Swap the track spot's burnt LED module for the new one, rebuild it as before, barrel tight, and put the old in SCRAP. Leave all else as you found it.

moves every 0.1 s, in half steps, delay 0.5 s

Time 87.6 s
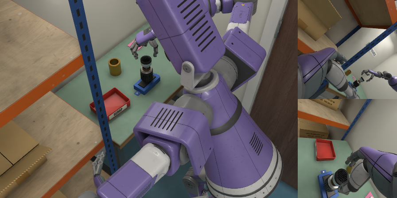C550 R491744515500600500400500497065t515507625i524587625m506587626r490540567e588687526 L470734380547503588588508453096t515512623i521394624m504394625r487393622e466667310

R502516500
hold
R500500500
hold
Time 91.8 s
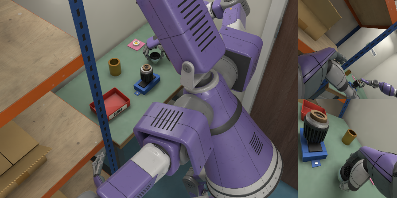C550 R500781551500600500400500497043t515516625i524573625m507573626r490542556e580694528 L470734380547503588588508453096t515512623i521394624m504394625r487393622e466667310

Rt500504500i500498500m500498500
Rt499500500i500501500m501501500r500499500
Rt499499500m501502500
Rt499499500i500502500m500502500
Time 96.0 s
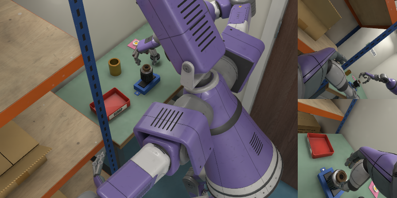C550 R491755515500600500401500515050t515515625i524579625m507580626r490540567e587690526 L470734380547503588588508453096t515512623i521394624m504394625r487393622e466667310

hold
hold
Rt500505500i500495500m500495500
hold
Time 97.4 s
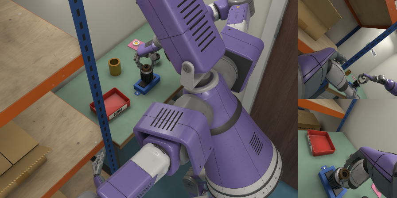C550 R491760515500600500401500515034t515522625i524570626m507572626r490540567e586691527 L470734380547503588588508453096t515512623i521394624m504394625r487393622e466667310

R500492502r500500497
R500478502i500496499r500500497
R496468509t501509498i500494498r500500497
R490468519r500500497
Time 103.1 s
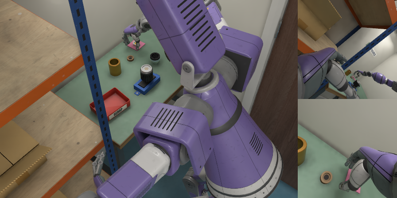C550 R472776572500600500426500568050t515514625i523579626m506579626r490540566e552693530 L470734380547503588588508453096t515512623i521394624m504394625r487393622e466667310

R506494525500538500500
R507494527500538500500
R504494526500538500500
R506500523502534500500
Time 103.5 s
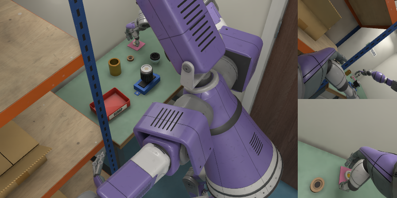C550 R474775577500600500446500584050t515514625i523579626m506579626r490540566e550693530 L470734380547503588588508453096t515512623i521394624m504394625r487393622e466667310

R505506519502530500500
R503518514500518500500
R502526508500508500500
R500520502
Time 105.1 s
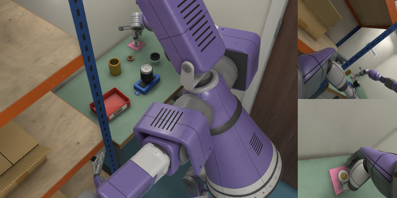C550 R476783587500600500493500600050t515514625i523579626m506579626r490540566e536702525 L470734380547503588588508453096t515512623i521394624m504394625r487393622e466667310

hold
Rt500506500i500494500m500494500
Rt500505500i500493500m500494500
Rt500505500i500494500m500494500
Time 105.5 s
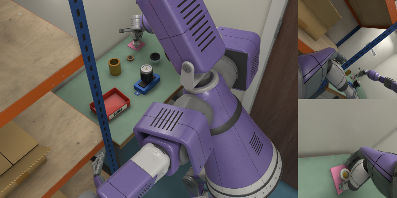C550 R476785587500600500493500600050t515514625i523579626m506579626r490540566e535703525 L470734380547503588588508453096t515512623i521394624m504394625r487393622e466667310

Rt500505500i500493500m500494500
Rt500506500i500493500m500494500
Rt500504499i500497499m500499499
Rt500509498i500497499m500498499r500500499
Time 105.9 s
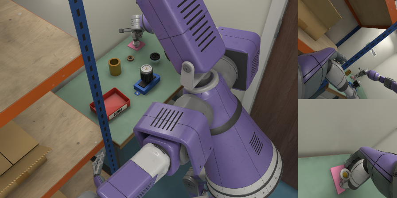C550 R476785587500600500493500600039t515520625i523573626m506573626r490540566e535703525 L470734380547503588588508453096t515512623i521394624m504394625r487393622e466667310

Rt501513497i499495498m500496498r500500497
R500492498t501513497i499494498m500494498
R500476498t501514497i499492498m500493498r500500497
R502460491r500500497
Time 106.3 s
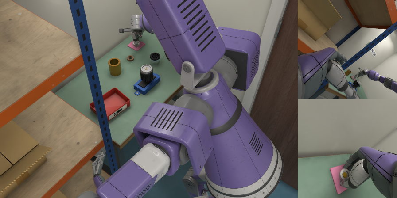C550 R476785587500600500493500600030t515522625i524567626m506567626r490540566e535703525 L470734380547503588588508453096t515512623i521394624m504394625r487393622e466667310

R506454476r500500497
R509454454500498500500
R515458428500494498500t502513497r500501497
R519458411498494499500
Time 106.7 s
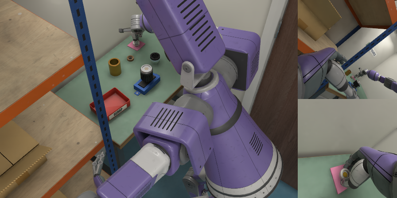C550 R476784586500600500493500600029t515524625i524568626m506568625r490540563e535702525 L470734380547503588588508453096t515512623i521394624m504394625r487393622e466667310

R520458406498494500500e552462510
R518458407498494500500r500501498e549470506
R519460404500492498500e542480504
R519460404500492498500e533484502
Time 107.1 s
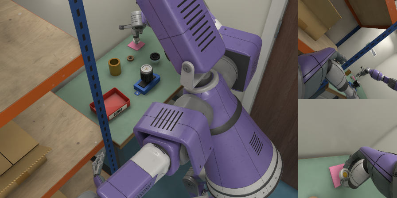C550 R477775580500600501492499600029t515524625i524567626m506568626r490540560e542696528 L470734380547503588588508453096t515512623i521394624m504394625r487393622e466667310

R517456405498494500500r500501499e531480500
R519458404498494499500
R519458404498494499500
R519460404498494499500
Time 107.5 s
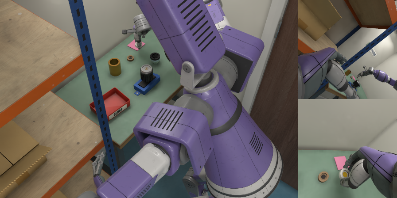C550 R481766560499600500487499599029t516524625i524567626m506568626r490542557e554688530 L470734380547503588588508453096t515512623i521394624m504394625r487393622e466667310

R519458404498494499500
R516464409500492498500e492482500
R515476420500494498500e481484499
R510494442500496498500e479492499
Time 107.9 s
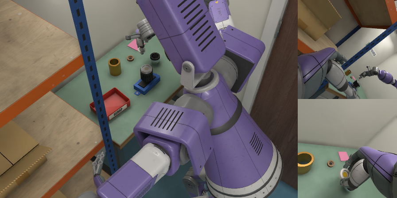C550 R486757540499600501482499598029t516524625i524567626m506568626r490543556e560685530 L470734380547503588588508453096t515512623i521394624m504394625r487393622e466667310

R505512470
R503520489
R501514498
hold
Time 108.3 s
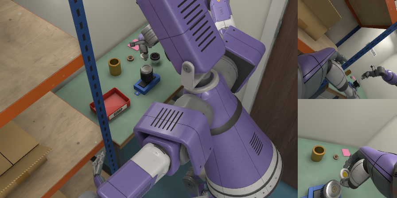C550 R490749519499600501477499597029t516524625i524567626m506568626r490543556e560682530 L470734380547503588588508453096t515512623i521394624m504394625r487393622e466667310

hold
hold
R500514500
R500528500
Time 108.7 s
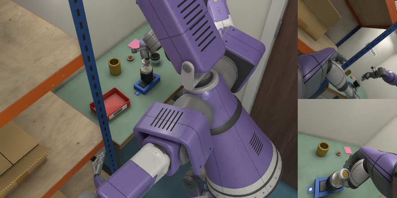C550 R491751515500600500476500597029t516524625i524567626m506568626r490543556e558682530 L470734380547503588588508453096t515512623i521394624m504394625r487393622e466667310

R500532500
R500524500
R500518500
R500514500
R500512500
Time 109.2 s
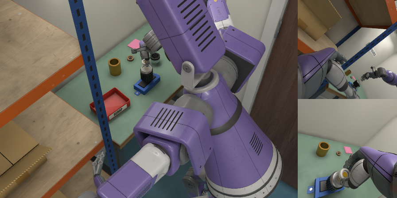C550 R491752515500600500476500597029t516524625i524567626m506568626r490543556e558683530 L470734380547503588588508453096t515512623i521394624m504394625r487393622e466667310

R500510500
R500506500
hold
hold
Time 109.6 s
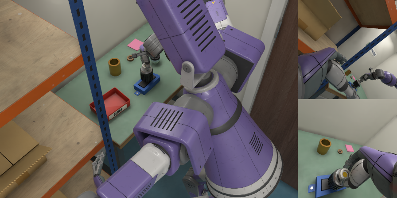C550 R491758515500600500476500597029t516524625i524567626m506568626r490543556e556685530 L470734380547503588588508453096t515512623i521394624m504394625r487393622e466667310

Rt500510498i499494499m500495499
Rt500503500i500498500m500498500
Rt500499500i500501500m500501500
Rt500499500i500501500
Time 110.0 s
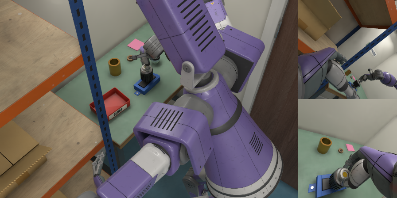C550 R491760515500600500476500597029t516524625i524567626m506568626r490543556e556686530 L470734380547503588588508453096t515512623i521394624m504394625r487393622e466667310

Rt500499500i500502500m500502500
Rt500498500i500502500m500503500
Rt500495500i500506500m500506500r500499502
Rt500493499i500509499m500508499r500499505
Rr500499505
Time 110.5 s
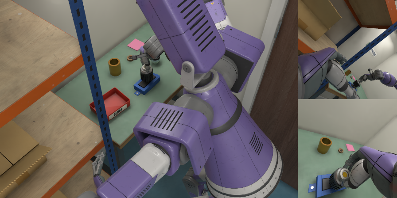C550 R491760515500600500476500597031t516522625i524568626m507568626r490543556e556686530 L470734380547503588588508453096t515512623i521394624m504394625r487393622e466667310

Rt500498500r500499506
Rr500499505
Ri499500500r500499504
hold
hold
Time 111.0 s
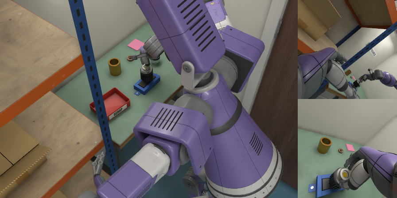C550 R491760515500600500476500597043t515517625i524575626m507575626r490542558e556686530 L470734380547503588588508453096t515512623i521394624m504394625r487393622e466667310

hold
hold
R500484500t500494499i500505500m500506500
R501468504t500492499i500508500m500508500
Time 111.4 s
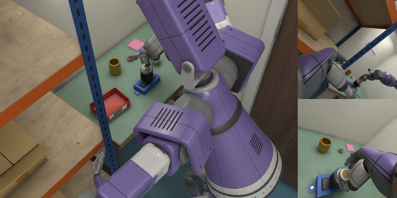C550 R491760515500600500476500597048t515515625i524579625m507578625r490541565e556686530 L470734380547503588588508453096t515512623i521394624m504394625r487393622e466667310

R508464523t500493500e531484500
R513474544e550488502
R520490571e562496499
R524504587
R526510597
R526514595
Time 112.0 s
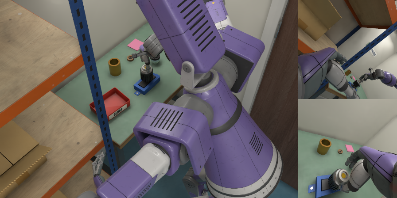C550 R491757516500600500476500597058t515511624i523583625m507583625r490540565e557685530 L470734380547503588588508453096t515512623i521394624m504394625r487393622e466667310

R523522585
R520530573
R516544556
R509552535
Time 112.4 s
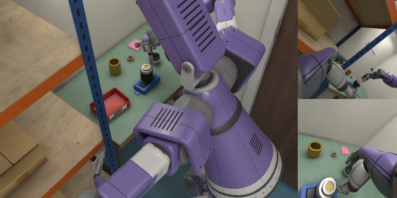C550 R494754529500600500476500597064t515507625i523586625m507586625r490540565e569684530 L470734380547503588588508453096t515512623i521394624m504394625r487393622e466667310

R504548516
R501538506
R500520500
hold
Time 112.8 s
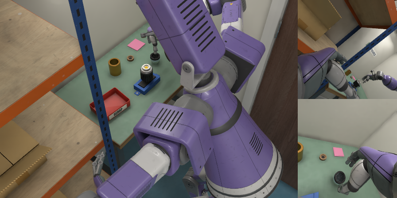C550 R499758547500600500476500597064t515507625i523586625m507586625r490540565e578688529 L470734380547503588588508453096t515512623i521394624m504394625r487393622e466667310

hold
R500500500
R500504500
R500516500
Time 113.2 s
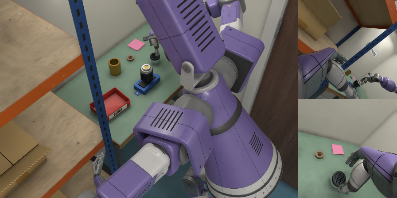C550 R501768552500600500476500597064t515507625i523586625m507586625r490540565e577690529 L470734380547503588588508453096t515512623i521394624m504394625r487393622e466667310

R500530500
R500536500
R500534500
R502532500
R500530498
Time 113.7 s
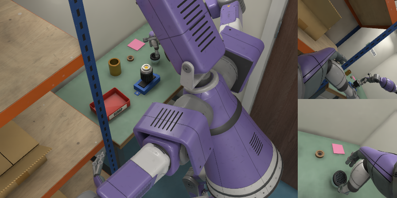C550 R501769552500600500476500597064t515507625i523586625m507586625r490540565e576691529 L470734380547503588588508453096t515512623i521394624m504394625r487393622e466667310

R500528498
R500526500
R500516500
hold
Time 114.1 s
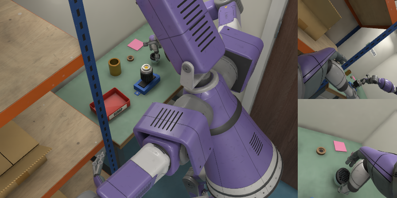C550 R501776552500600500476500597064t515507625i523586625m507586625r490540565e574692529 L470734380547503588588508453096t515512623i521394624m504394625r487393622e466667310

hold
Rt500503499i500496500m500497500
Rt500505499i500494500m500495500
Rt500505500i500494500
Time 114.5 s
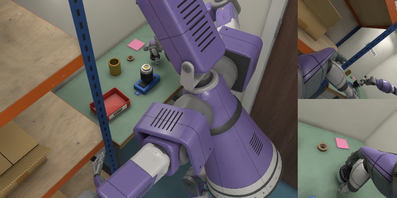C550 R501782552500600500476500597064t515507625i523586625m507586625r490540565e571694530 L470734380547503588588508453096t515512623i521394624m504394625r487393622e466667310

Rt500506500i500495500m500495500
Ri500495500m500495500
Rt499504500i500495500m500495500
Rt499504500i500495500m500495500
Ri500496500m500495500
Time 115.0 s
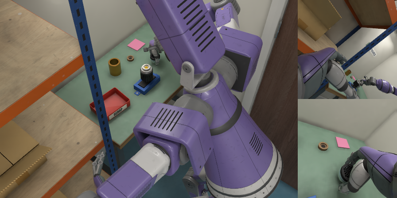C550 R501782552500600500476500597057t515511624i523582625m507582625r490540565e571694530 L470734380547503588588508453096t515512623i521394624m504394625r487393622e466667310

Rt500501500i501500500m499500500
Rt501506500i500499500m500499500
Rt501511499i500496500m500496499r500500497
Rt501513498i499494499m500494498
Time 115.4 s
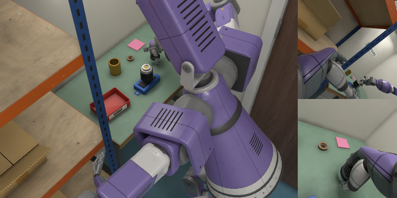C550 R501782552500600500476500597046t515516624i523576625m507577625r490540565e571694530 L470734380547503588588508453096t515512623i521394624m504394625r487393622e466667310

R500498500r500500497
R500482500t501513498i499492499m500492498r500500497
R500462498
R497446488i499493499r500500497
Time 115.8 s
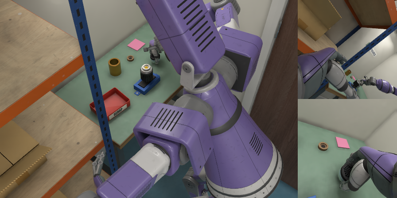C550 R501782552500600500476500597045t515517624i524575625m506576625r490540565e571694530 L470734380547503588588508453096t515512623i521394624m504394625r487393622e466667310

R495434481
R493430471r500501497
R489424466
R488424462
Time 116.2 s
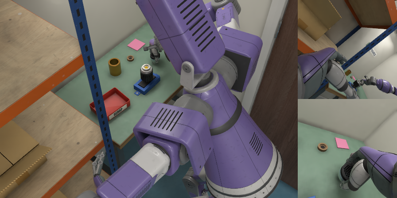C550 R501780552500600500476500597043t515517624i524574625m506575625r490540561e572694530 L470734380547503588588508453096t515512623i521394624m504394625r487393622e466667310

R488424460r500501499
R490426461
R488426460
R486436454r499501499e480474503
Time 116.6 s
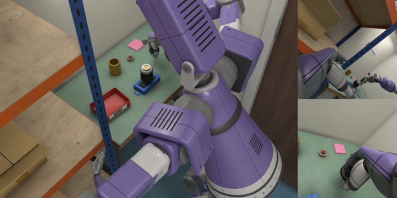C550 R499766547500600500476500597042t515517624i524574625m506575625r490541558e576691529 L470734380547503588588508453096t515512623i521394624m504394625r487393622e466667310

R485450448
R482466438
R481484431
R480498429
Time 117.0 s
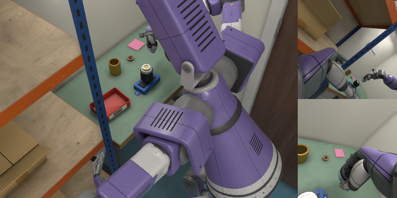C550 R497750539500600501476499597042t515517624i524574625m506575625r490542557e577688529 L470734380547503588588508453096t515512623i521394624m504394625r487393622e466667310

R482510435
R487522456
R495528479
R499520494
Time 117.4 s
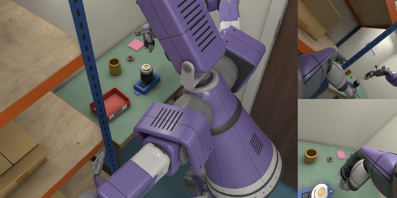C550 R494741527500600501476499597042t515517624i524574625m506575625r489543556e572684530 L470734380547503588588508453096t515512623i521394624m504394625r487393622e466667310

hold
hold
hold
R498514500e500498502
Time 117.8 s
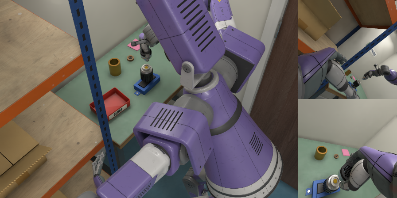C550 R491743516500600501476499597042t515517624i524574625m506575625r489543556e561683530 L470734380547503588588508453096t515512623i521394624m504394625r487393622e466667310

R498526500e492500500
R498528499e490506500
R498520499
R498512500
R500512500
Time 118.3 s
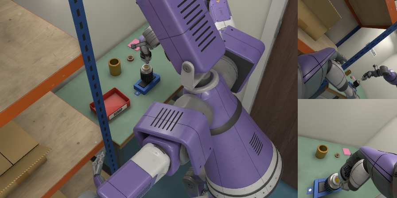C550 R491745515500600500476500597042t515517624i524574625m506575625r489543556e560684530 L470734380547503588588508453096t515512623i521394624m504394625r487393622e466667310

R500510500
R500510500
R500510500
R500508500
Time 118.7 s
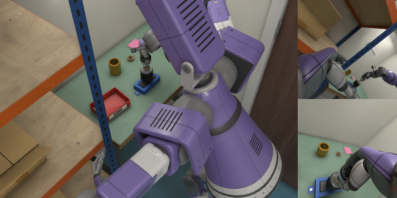C550 R490750515500600500476500597042t515517624i524574625m506575625r489543556e558685530 L470734380547503588588508453096t515512623i521394624m504394625r487393622e466667310

R500506500
R500502500
hold
hold
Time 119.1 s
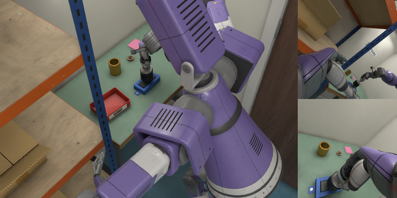C550 R490752515500600500476500597042t515517624i524574625m506575625r489543556e558686530 L470734380547503588588508453096t515512623i521394624m504394625r487393622e466667310

Rt500507499i499497499m500497499
Rt500501500i500499500m500499500
Rt500499500i500501500m500501500
Rt500499500i500502500m500502500
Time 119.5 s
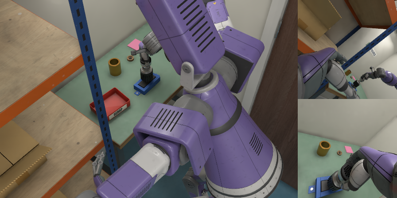C550 R490754515500600500476500597043t515517624i524574625m506575625r489543556e557686530 L470734380547503588588508453096t515512623i521394624m504394625r487393622e466667310

Rt500498500i500502500m500502500
Rt500497500i500503500m500503500
Rt500492500i500509500m500508500r500498504
Rt500494500r500499505
Rr501499505
Rr501499505
Rr500499505
Rr500499504
hold
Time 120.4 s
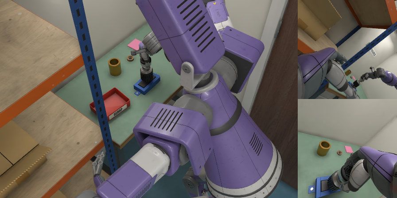C550 R490754515500600500476500597057t515510624i524582625m506582625r489542558e557686530 L470734380547503588588508453096t515512623i521394624m504394625r487393622e466667310

hold
R500478500t500495500i500505500m500505500
R500456500
R499442502500496500500m500504500
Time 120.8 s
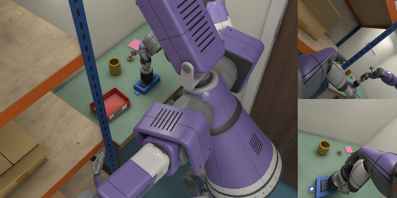C550 R490754515500600500476500597062t515508624i524585625m506585625r490541564e557686530 L470734380547503588588508453096t515512623i521394624m504394625r487393622e466667310

R495440503500490500500
R485458508500478500500
R478480512500466500500e527490499
R475494515500460500500
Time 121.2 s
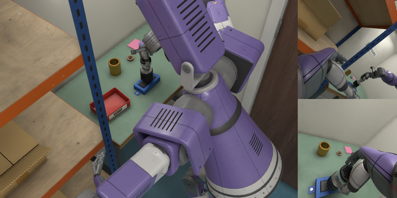C550 R490751515500600500476500597067t515506624i524588625m506588625r490540566e558686530 L470734380547503588588508453096t515512623i521394624m504394625r487393622e466667310

R473496517500460500500
R473496517500460500500
R473494515500460500500
R475494515500460500500
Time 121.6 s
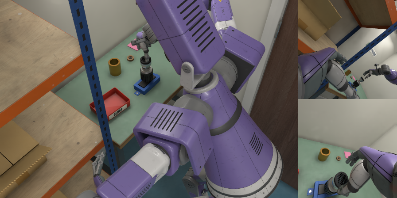C550 R488741516500600500465500594072t515503624i524590625m506590625r490540566e561683530 L470734380547503588588508453096t515512623i521394624m504394625r487393622e466667310

R475496515500460500500
R475498517500460502500
R475500515499460502500
R475500515498460500500e502496500
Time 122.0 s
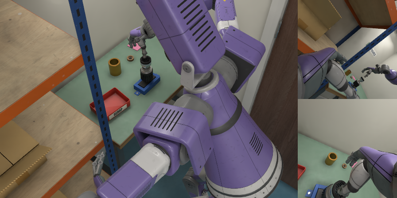C550 R482739520500600500440500580072t515503624i524590625m506590625r490540566e566682530 L470734380547503588588508453096t515512623i521394624m504394625r487393622e466667310

R473502515500460500500e498494500
R473506515500460502500e492498500
R475510515500460500500
R475512517500460500500
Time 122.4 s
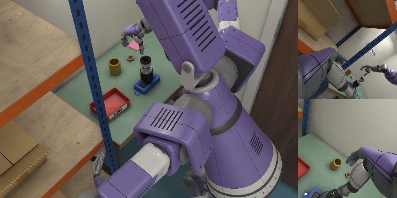C550 R477739523500600500419500559072t515503624i524590625m506590625r490540566e569683530 L470734380547503588588508453096t515512623i521394624m504394625r487393622e466667310

R473516515500458500500
R473518515500460502500
R473522515500460502500
R475524517502460500500
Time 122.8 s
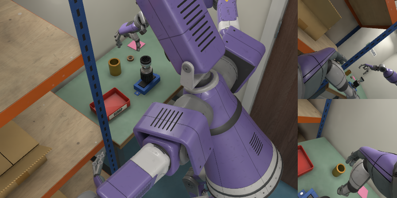C550 R472740526500600500406500534072t515503624i524590625m506590625r490540566e569683530 L470734380547503588588508453096t515512623i521394624m504394625r487393622e466667310

R475526517502458500500
R475528515500458500500
R475530515500460500500
R475530515500460502500
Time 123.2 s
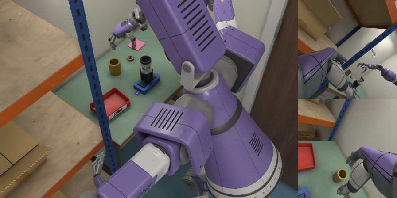C550 R466743529500600499400500505072t515503624i524590625m506590625r490540566e564684530 L470734380547503588588508453096t515512623i521394624m504394625r487393622e466667310

R475530515500460502500
R475530515502460500500e437522489
R473530515502460500500e430522483
R475530515502462500500e428526477
